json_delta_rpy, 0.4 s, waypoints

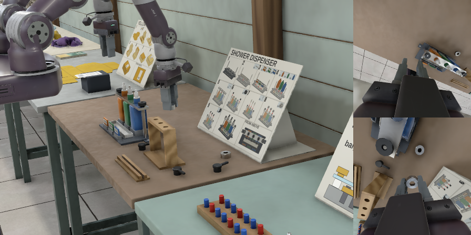R 492 -77 120, 1 0 -100, 80 60 1, 30. L 405 293 252, 0 0 -100, 31 -95 0, 28. Base. Camera -170 -1814 615, 35 89 -28, 92 -38 -7

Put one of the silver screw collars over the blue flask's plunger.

{"right": {"position": {"x": -72.4, "y": 105.0, "z": 87.5}, "rotation": {"roll": 0.3, "pitch": 0.5, "yaw": 27.9}, "grip": 0.00}, "left": {"position": {"x": -0.1, "y": 0.3, "z": 0.0}, "rotation": {"roll": 0.0, "pitch": -0.1, "yaw": 0.0}}, "base": {"forward": -0.1, "left": 0.0, "turn_left": 0.0}}
